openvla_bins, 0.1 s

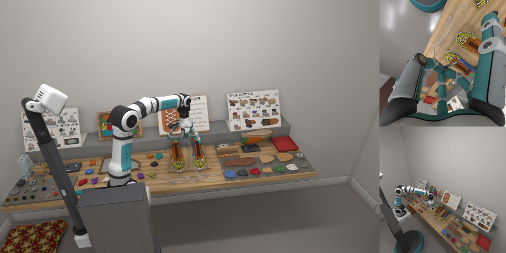R -25 66 1507, 5 85 52, 31 -51 80, 0, tips 0 -10 134, 100 -33 139, 7 8 133, -4 2 134, -100 -33 139. Base. Camera 1203, -5 -85 -53

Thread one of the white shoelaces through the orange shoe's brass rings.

127 122 123 128 128 128 0 128 128 128 128 128 128 128 128 128 128 128 128 128 128 128 128 128 128
